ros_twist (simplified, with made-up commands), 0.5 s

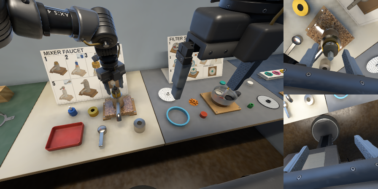R 269 -169 392, 0 0 -100, 0 -100 0, 110. L 564 26 159, 0 0 -100, 50 -86 0, 59. Base. Camera 131 -16 540, 69 -14 -71, -20 -98 0

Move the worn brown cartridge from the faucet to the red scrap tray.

right_twist: {linear: {x: 0.000, y: 0.000, z: 0.000}, angular: {x: 0.00, y: 0.00, z: 0.00}}
right_gripper: {position: 0.110}
left_twist: {linear: {x: -0.001, y: 0.000, z: -0.002}, angular: {x: 0.00, y: 0.00, z: 0.00}}
left_gripper: {position: 0.028}
cmd_vel: {linear: {x: 0.000, y: 0.000}, angular: {z: 0.000}}
